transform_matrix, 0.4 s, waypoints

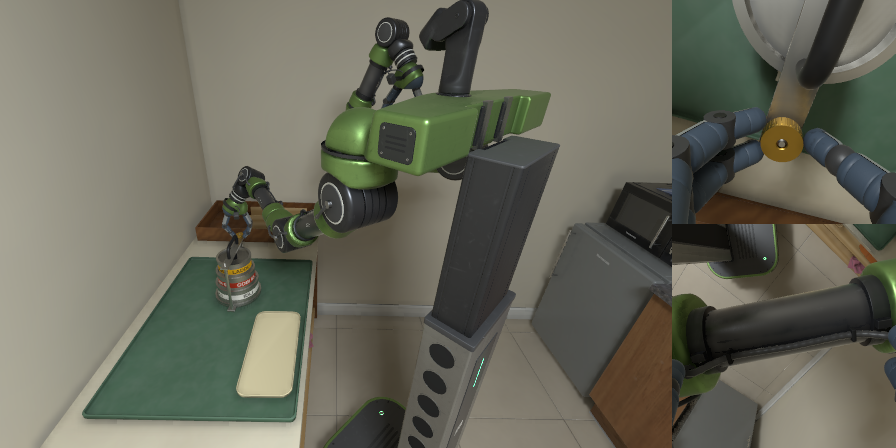R 276 -198 1513, 0 0 -100, 100 0 0, 126, tips 0 -75 146, 12 74 147, -12 74 147. L 743 137 1043, -1 -1 -100, 54 84 -2, 24, tips 0 21 146, 12 -20 147, -12 -20 146. Base. Camera -289 667 1697, 61 -63 -48, -71 -70 3
right matrix: 0.000 1.000 -0.003 0.276 1.000 0.000 0.000 -0.198 0.000 -0.003 -1.000 1.513; gripper: 0.126; thumb: 0.000 -0.075 0.146; index: 0.012 0.074 0.147; middle: -0.012 0.074 0.147
left matrix: -0.842 0.540 -0.011 0.743 0.540 0.842 -0.014 0.137 0.001 -0.017 -1.000 1.043; gripper: 0.024; thumb: 0.000 0.021 0.146; index: 0.012 -0.020 0.147; middle: -0.012 -0.020 0.146
base: 0.000 0.000 0.000

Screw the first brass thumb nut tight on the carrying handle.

right matrix: 0.000 1.000 -0.003 0.276 1.000 0.000 -0.001 -0.198 -0.001 -0.003 -1.000 1.513
left matrix: -0.982 -0.187 0.000 0.744 -0.187 0.982 0.001 0.138 -0.001 0.001 -1.000 1.045; thumb: 0.000 0.021 0.145; middle: -0.012 -0.019 0.146
